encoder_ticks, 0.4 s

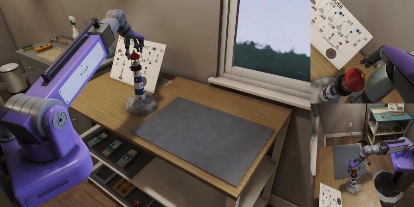R joints -31 106 52 -5 -69 9, 584 326 1122, 0 1 -100, 92 38 0, 77, tips 15 1 122, 24 93 122, 6 93 123, -8 29 73, -18 32 65. Torso joints 676. Camera 23 -703 1565, 45 71 -54, 81 -58 -9
1690,3255,52,1986,1260,2154,77,15,1,122,24,93,122,6,93,123,-8,29,73,-18,32,65,676

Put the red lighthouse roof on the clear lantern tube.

1732,3325,33,2014,1192,2107,80,15,0,122,24,95,122,6,95,123,-9,31,77,-18,32,71,676
